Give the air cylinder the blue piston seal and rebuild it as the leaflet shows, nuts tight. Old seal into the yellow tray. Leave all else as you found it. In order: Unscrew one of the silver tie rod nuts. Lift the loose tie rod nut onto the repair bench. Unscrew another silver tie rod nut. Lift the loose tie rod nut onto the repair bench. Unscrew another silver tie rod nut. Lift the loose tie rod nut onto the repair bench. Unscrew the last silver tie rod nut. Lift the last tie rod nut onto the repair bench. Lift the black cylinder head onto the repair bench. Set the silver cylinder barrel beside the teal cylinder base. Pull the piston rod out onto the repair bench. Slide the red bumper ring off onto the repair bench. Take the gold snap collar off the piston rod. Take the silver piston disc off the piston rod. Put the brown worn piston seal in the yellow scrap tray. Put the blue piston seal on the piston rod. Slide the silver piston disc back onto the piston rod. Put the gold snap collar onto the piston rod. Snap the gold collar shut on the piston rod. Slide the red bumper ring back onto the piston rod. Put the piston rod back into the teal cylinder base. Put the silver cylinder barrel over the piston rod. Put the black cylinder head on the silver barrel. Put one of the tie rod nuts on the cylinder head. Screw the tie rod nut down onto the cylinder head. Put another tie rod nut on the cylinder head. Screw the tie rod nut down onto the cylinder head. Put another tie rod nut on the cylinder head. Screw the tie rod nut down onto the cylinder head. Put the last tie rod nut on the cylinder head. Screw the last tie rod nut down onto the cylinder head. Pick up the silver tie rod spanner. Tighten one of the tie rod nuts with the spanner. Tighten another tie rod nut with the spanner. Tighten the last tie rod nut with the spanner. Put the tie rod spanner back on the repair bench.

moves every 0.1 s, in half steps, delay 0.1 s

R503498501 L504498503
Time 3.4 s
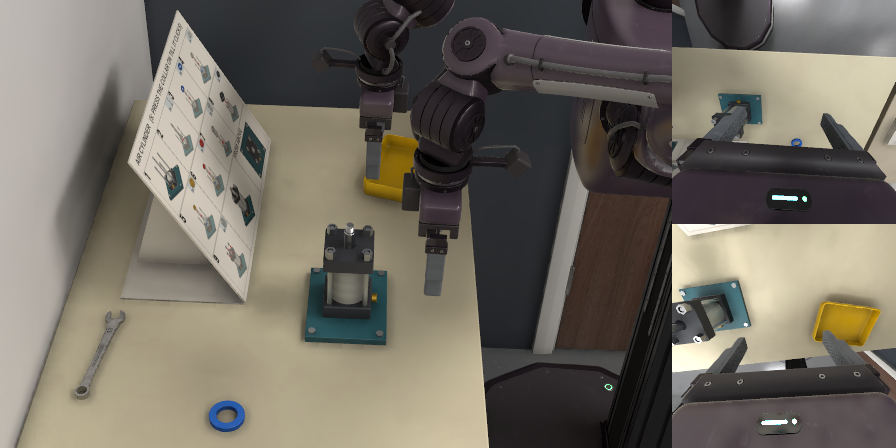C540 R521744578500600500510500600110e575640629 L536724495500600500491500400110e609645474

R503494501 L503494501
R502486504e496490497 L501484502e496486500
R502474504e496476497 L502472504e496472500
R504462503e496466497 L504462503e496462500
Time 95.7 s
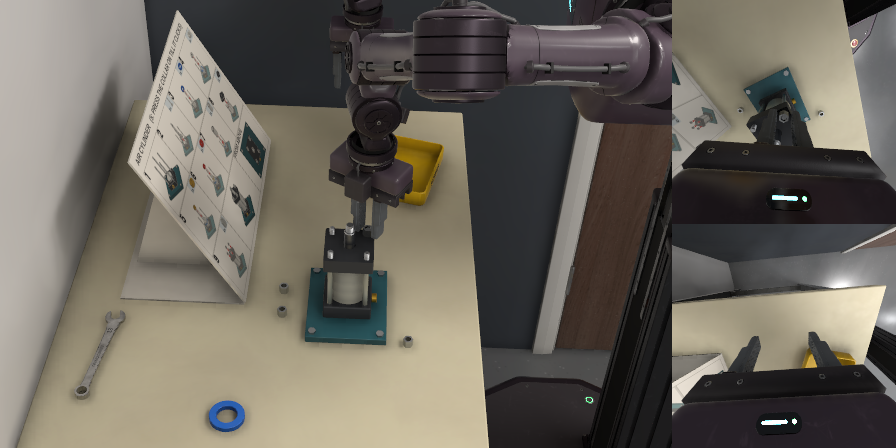C540 R517765656500600500600500496069e571658692 L518753541500600500584500445019e537641482

hold
hold
hold
L501498497500450500500
L501498497500402500500
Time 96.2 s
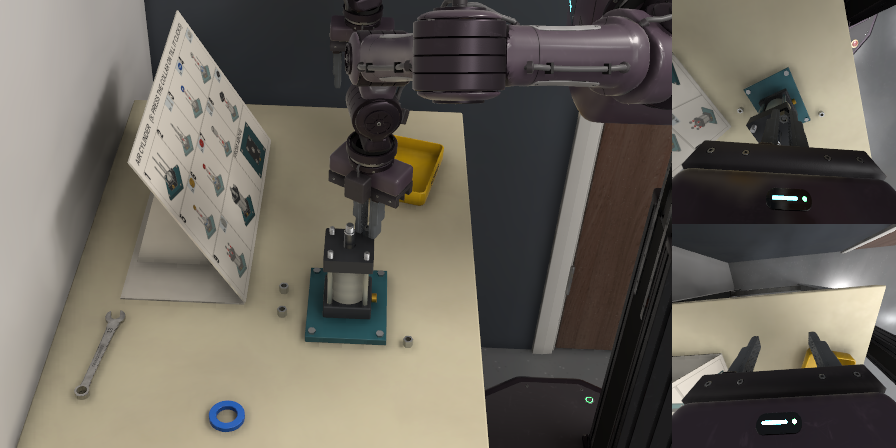C540 R517765656500600500600500496069e571658692 L517753541500600500584500446012e537641482

L503498496500388500500
L503498496500386500500
L503498496500386500500
L503498496500386500500e500518496
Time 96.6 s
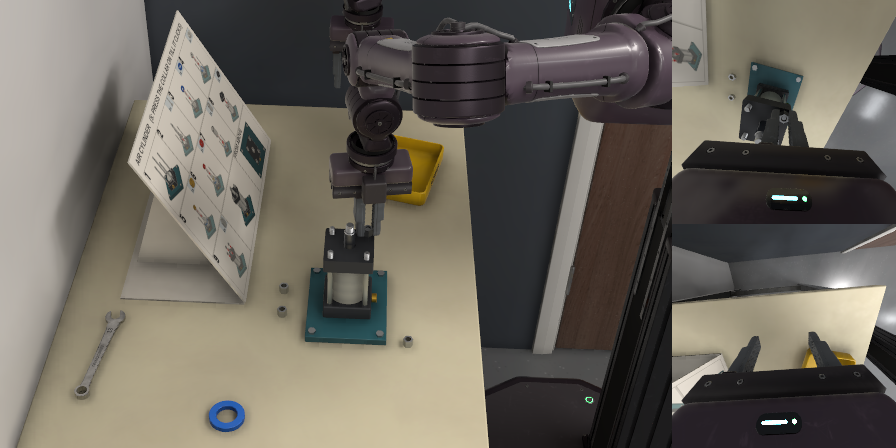C540 R517765657500600500600500496069e571658692 L517753541500600500597500523012e537647479

L504498498500386500500
L504498498500386500500
L504498498500386500500
L504498498500386500500
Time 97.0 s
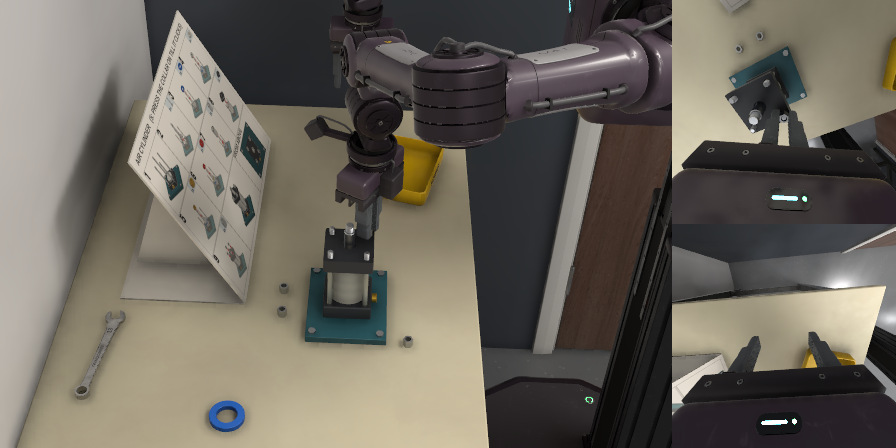C540 R517765656500600500600500496069e571658692 L517753541500600500545500590012e537652477

L504498498500386500500e499518498
L504498498500386500500
L504498498500386500500
L504498498502386499500e500498500
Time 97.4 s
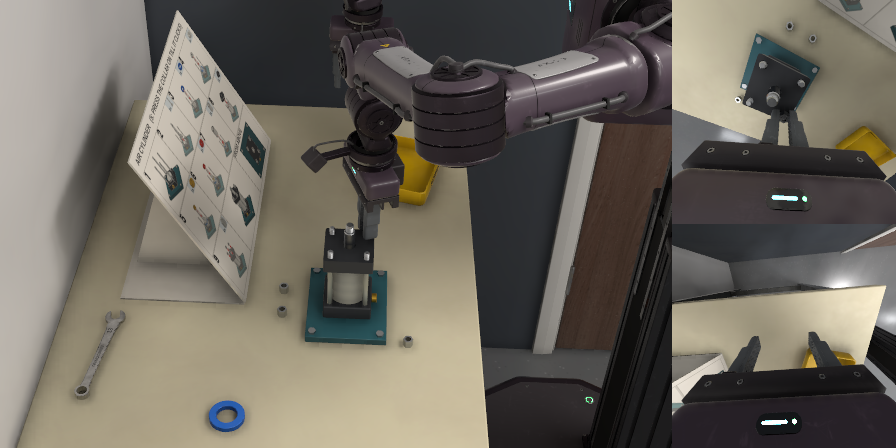C540 R517765656500600500600500496069e571658692 L517753541500600500460500592012e538656476

L504498498502386499500e498492505
L504498498500386500500
L502498499500386500500e498500501
L502498499500386500500e496492509
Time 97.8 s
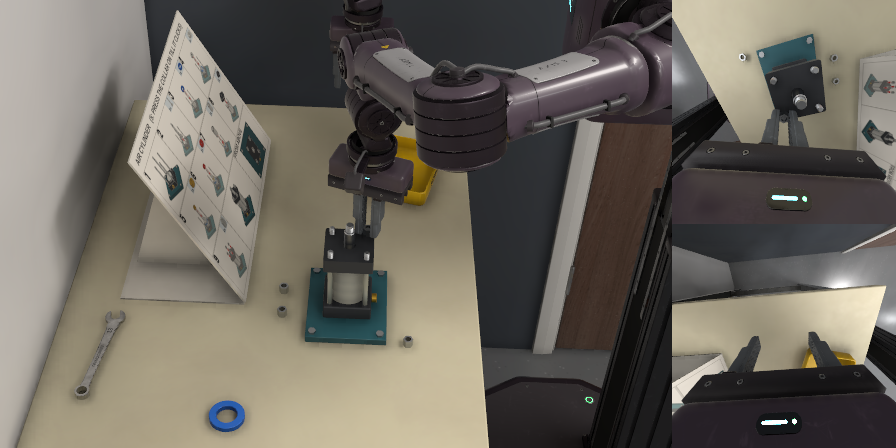C540 R517765656500600500600500496069e571658692 L517752541500600500404500527012e538657475

L502498499500386500500
L502498499500386500500e498496501
L502498499502386499500
L502498499502386499500e501508497
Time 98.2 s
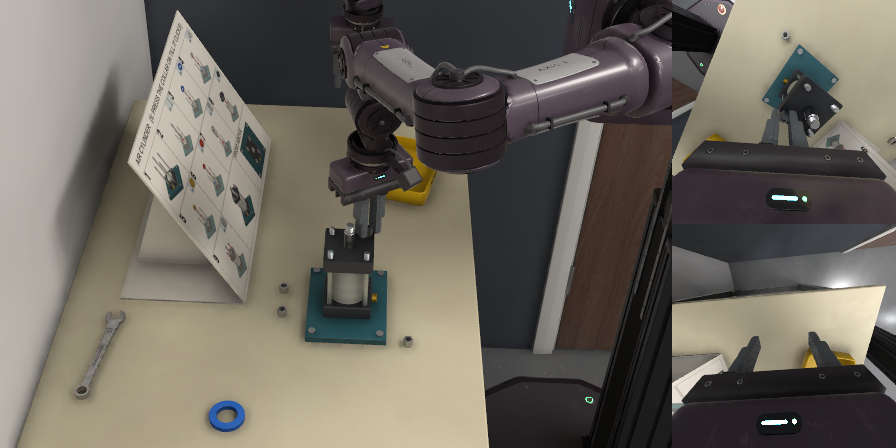C540 R517764656500600500600500496069e571658692 L517752541500600500417500444012e538656476

L502498499500386500500
L502498499500394500510
L502498499500434500508
hold
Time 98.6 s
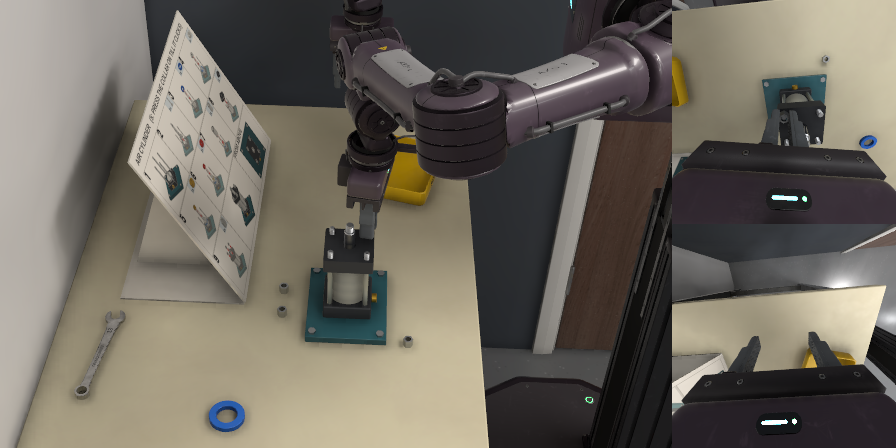C540 R517765656500600500600500496069e571657692 L518752541500600500488500401012e538660475

hold
L504500498500508500500
L504500498500546500500e497490504
L502498499501588502500
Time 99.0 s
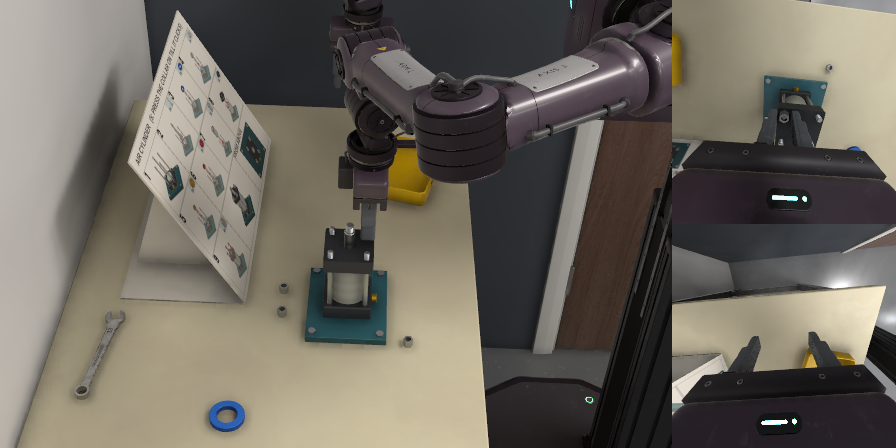C540 R517765656500600500600500496069e571657692 L517752541500600500495500400020e538660475

L501498497500606500500e497480506
L504498498500608500500
L504500498500608500500
L504500498500610500500e496482509
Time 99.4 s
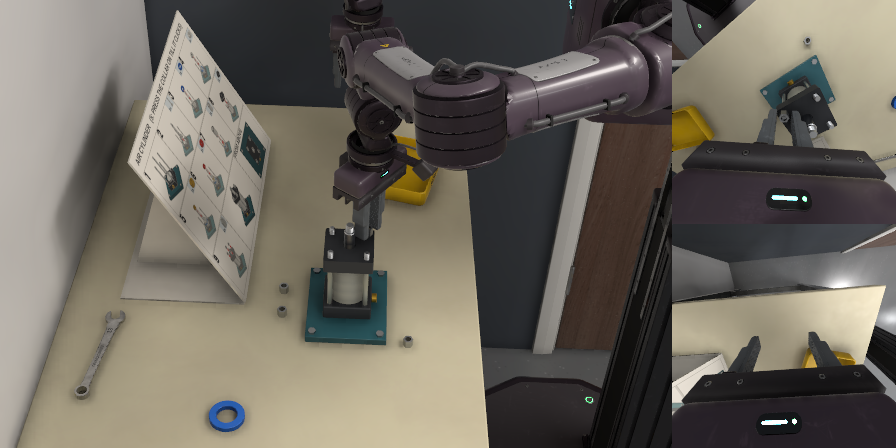C540 R517764656500600500600500496069e571658692 L517752541500600500429500430020e538656476

L501498497500610500500
L502498499500608500500
L504500498500608500500e497480511
L502498499501610502500
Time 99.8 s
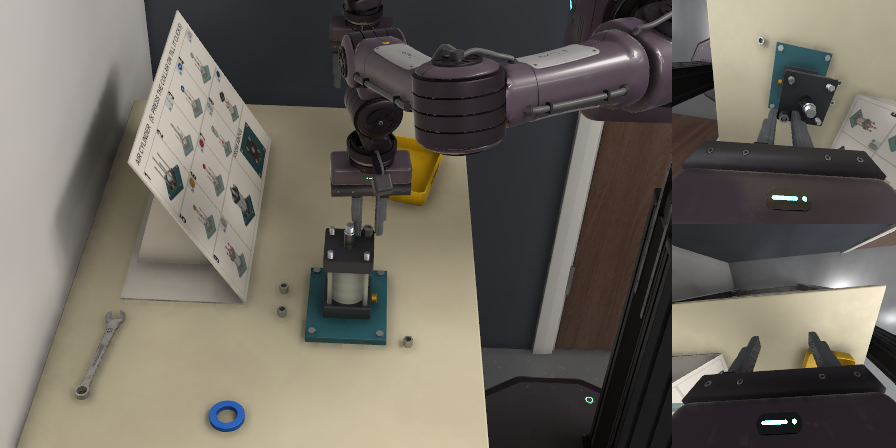C540 R517765656500600500600500496069e571657692 L518752541500600500400500505020e537652477

L502498499501610502500
L502498499500608500500e498476513
L501498497500608500500
L501498497500610500500
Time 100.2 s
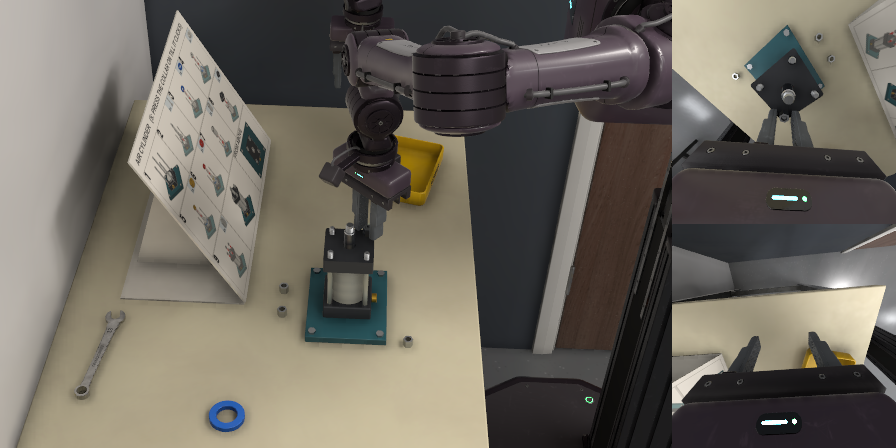C540 R517765656500600500600500496069e571658692 L517752541500600500437500578020e537647479

L504500498501608502500
L504500498501608502500e498476517
L504500498500610500500
L502498499500610500500e498494508
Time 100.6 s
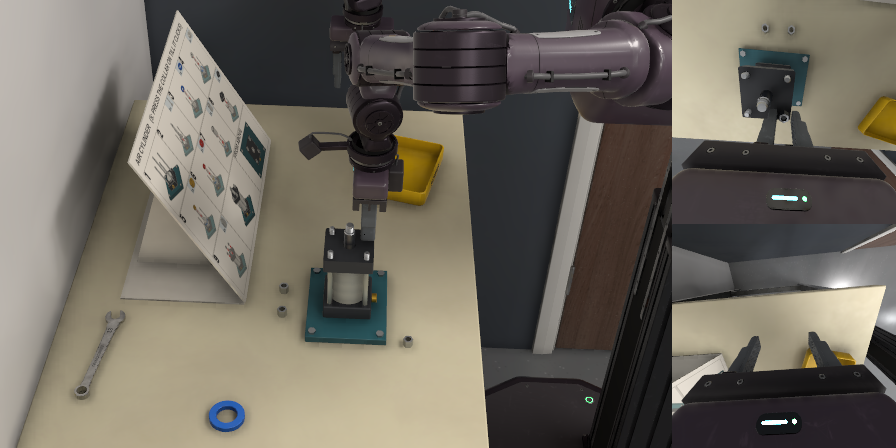C540 R517765656500600500600500496069e571658692 L518752541500600500516500599020e537642482

L501498497500608500500
L501498497501600502480e499498503
L502498499501562502500
L504500498500522500500
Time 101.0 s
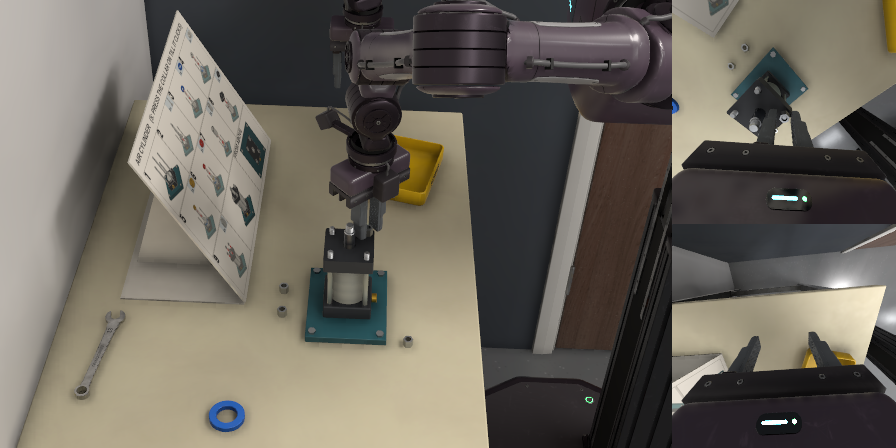C540 R517765656500600500600500496069e571658692 L517752541500600500583500556020e537640483

hold
hold
hold
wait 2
L504500498500454500500
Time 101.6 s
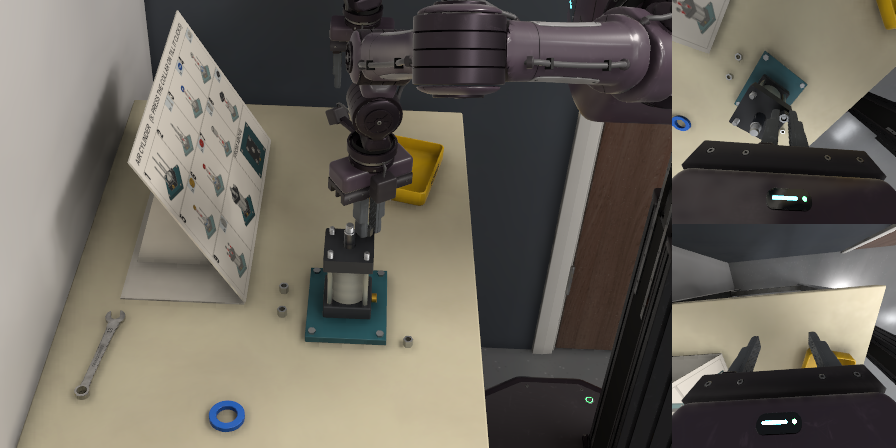C540 R517765656500600500600500496069e571658692 L517752541500600500588500548012e537640483

L504498498500406500500
L504498498500392500500
L504498498500392500500
L504498498500390500500
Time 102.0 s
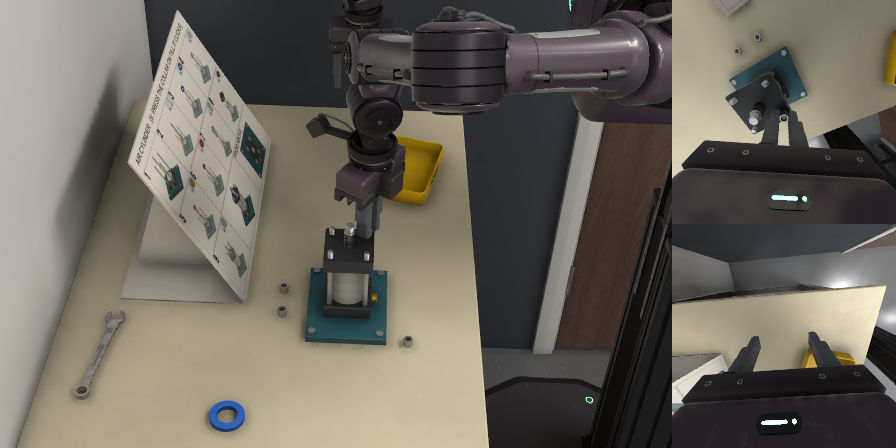C540 R517765656500600500600500496069e571658692 L517752541500600500549500587012e537644480

L504498498502390499500e501520493
L504498498502392499500
L502498499500392500500
L502498499500390500500
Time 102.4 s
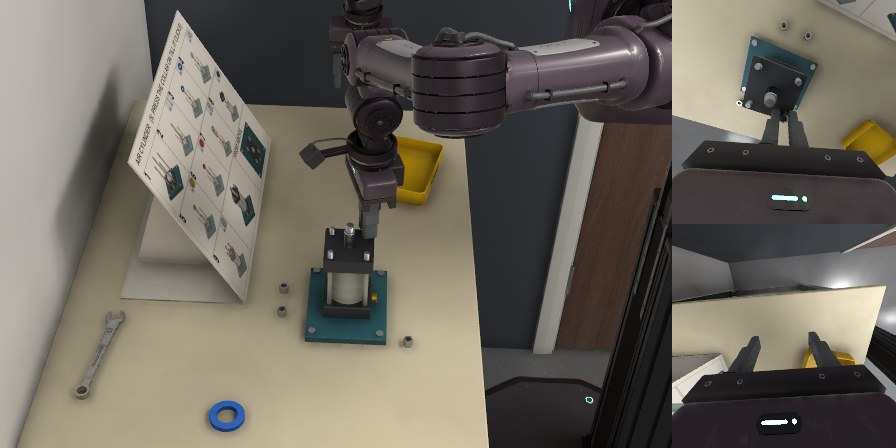C540 R517765656500600500600500496069e571658692 L517752541500600500468500595012e537649478

L502498499500390500500e499516498
L502498499500392500500
L502498499500392500500
L502498499500390500500
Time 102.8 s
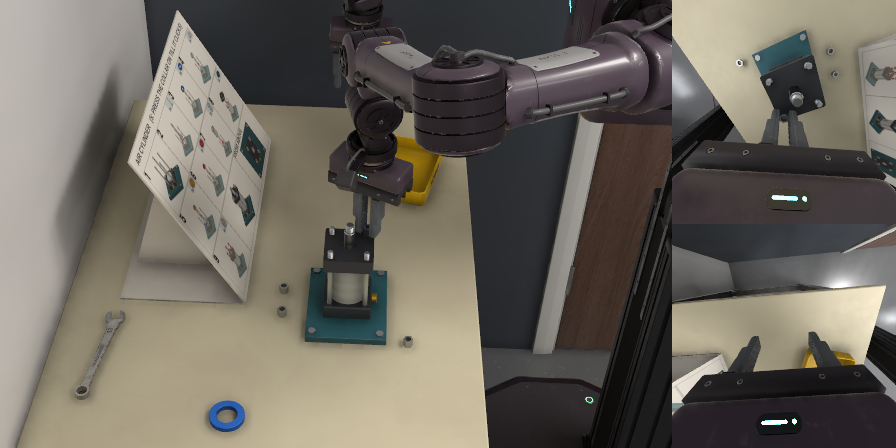C540 R517765656500600500600500496069e571658692 L517752541500600500408500540012e537654476

L502498499500390500500e500512496
L502498499501392502500e499498503
L502498499501392502500e499494503
L502498499500392500500
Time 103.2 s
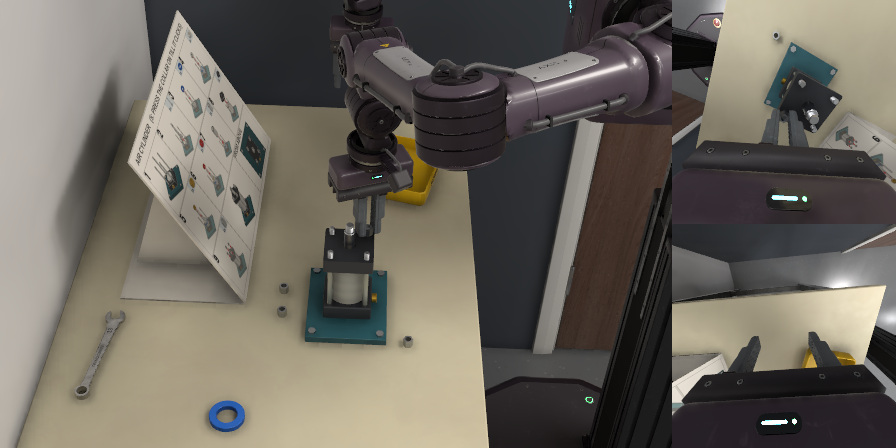C540 R517765656500600500600500496069e571658692 L517752541500600500409500458012e538656476

L502498499502390499500
L502498499502390499500e502514495
L502498499500400500510
L502498499500438500508
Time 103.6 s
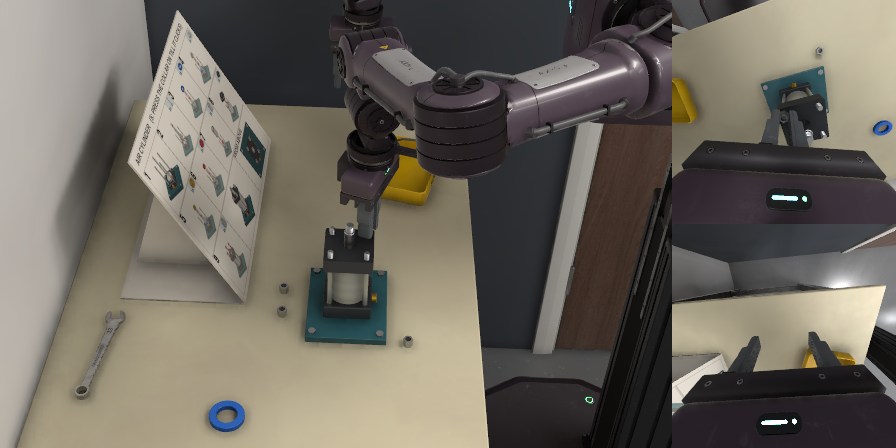C540 R517764656500600500600500496069e571658692 L517752541500600500470500404012e538659475

hold
hold
L504500498500508500500
L504500498501548502500
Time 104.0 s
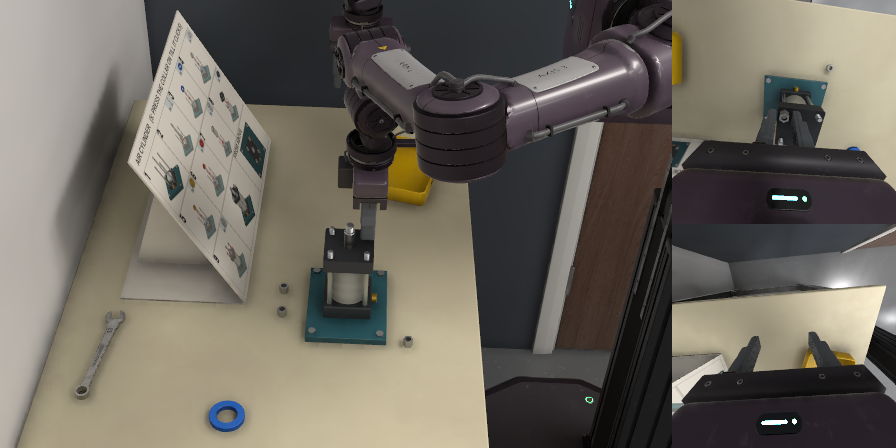C540 R517765656500600500600500496069e571658692 L517752541500600500497500400022e538660475

L504500498501592502500e498484501
L503498496500610500500
L502498499500614500500
L502500499500614500500e497482506
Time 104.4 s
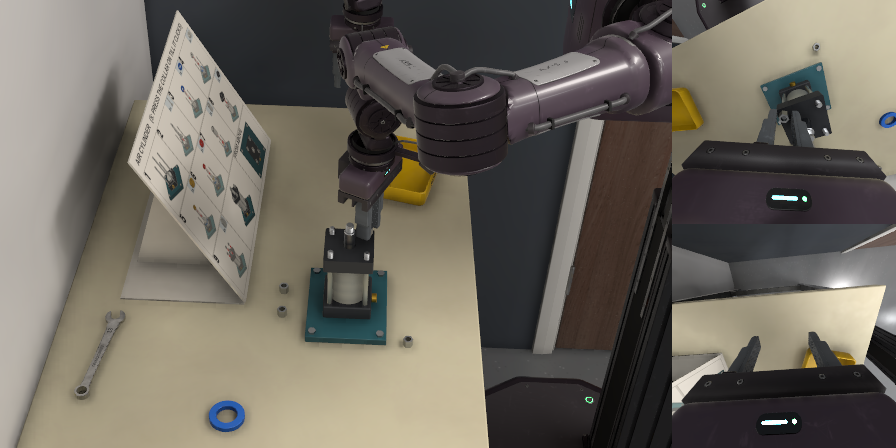C540 R517764656500600500600500496069e571657692 L517752541500600500443500418020e538657475

L504500498498614501500
L502498499498614501500
L502498499500614500500e497478511
L504498498500614500500
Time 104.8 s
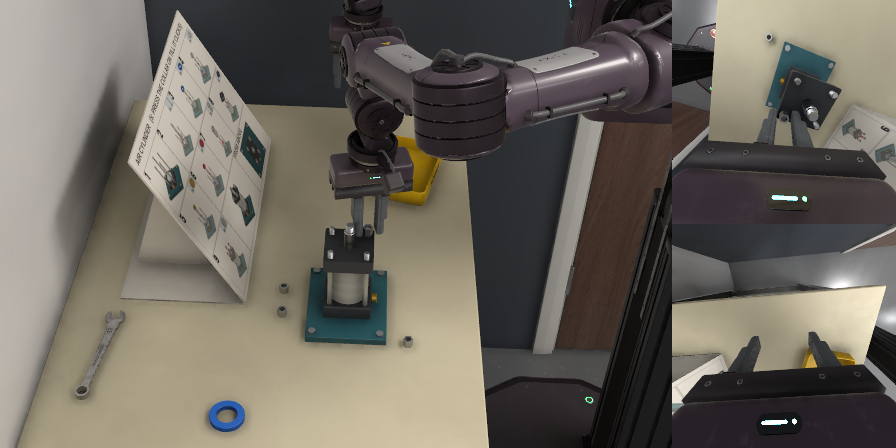C540 R517765656500600500600500496069e571657692 L517752541500600500400500491020e537654477

L503498496500612500500
L501498497500612500500e497480511
L501500497501614502500
L502498499501614502500e499472514
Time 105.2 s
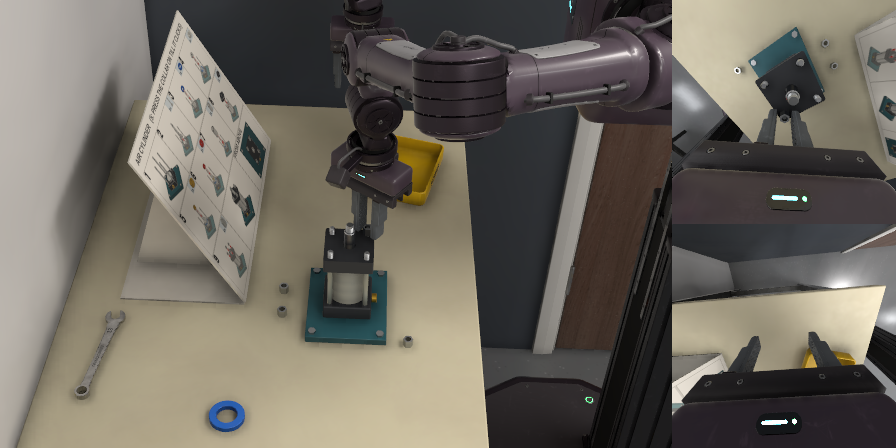C540 R517764656500600500600500496069e571658692 L517752541500600500429500570020e537649478

L504498498500614500500
L502498499500614500500
L502500499500612500500
L502498499500614500500
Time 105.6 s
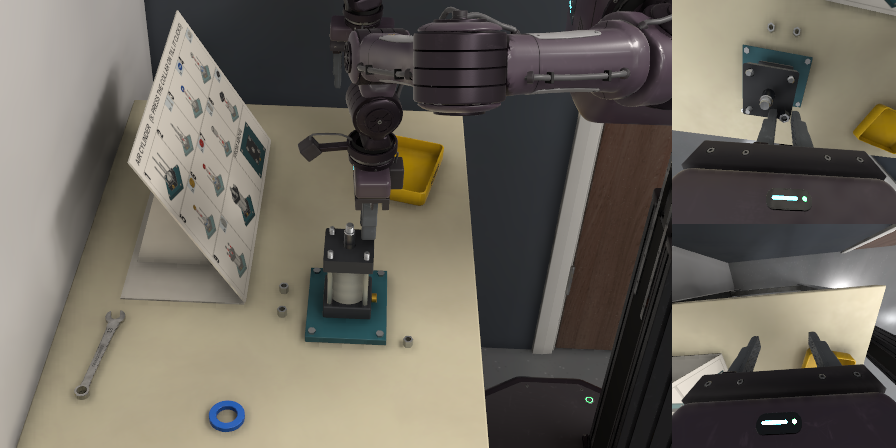C540 R517765656500600500600500496069e571658692 L517752541500600500508500600020e537643481

L504498498500614500500e498494505
L504498498501612502500
L503500496500612500500e498504501
L501500497500614500500
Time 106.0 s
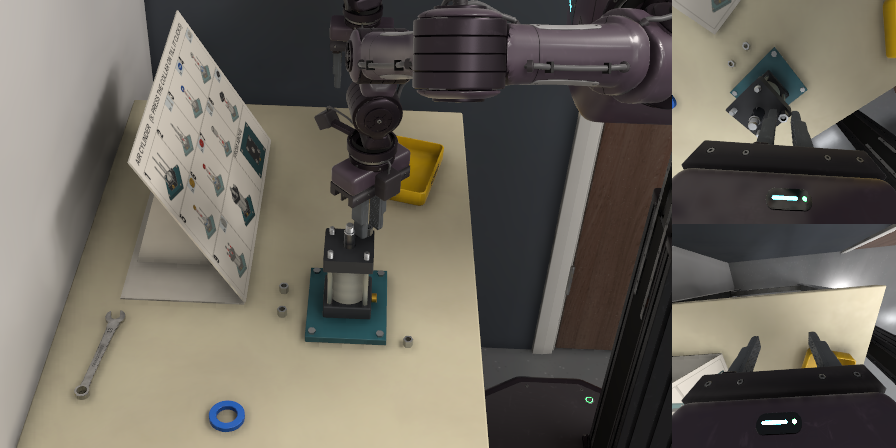C540 R517765656500600500600500496069e571658692 L518752541500600500581500558020e537641482

L501500497500614500500e498504501
L502498499500614500500
L504500498500606500480e498496505
L504498498501566502500
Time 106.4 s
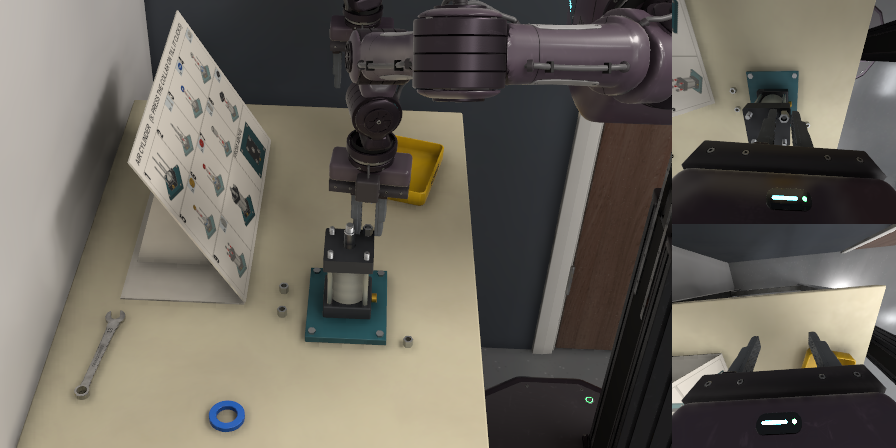C540 R517765656500600500600500496069e571658692 L517752541500600500597500475020e537640483

hold
L501498497500502500500
hold
hold
